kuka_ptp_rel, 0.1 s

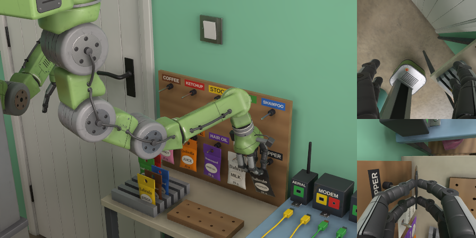R joints 21 4 40 54 153 92 -44, 598 -393 169, 33 -13 -94, -94 6 -34, 0, tips 18 -7 146, 18 8 146, -18 7 146, -18 -8 146. L joints 10 2 44 72 105 165 -137, 515 274 266, 0 0 -100, 63 -78 0, 126, tips 18 74 147, 18 -74 147, -18 -74 147, -18 74 147. Torso joints 796. Base. Camera -792 -1027 1011, 76 50 -41, 54 -84 -3

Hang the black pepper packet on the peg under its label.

R: PTP_REL {A1 -0.12, A2 0.40, A3 -0.64, A4 0.04, A5 0.67, A6 -1.59, A7 0.77}
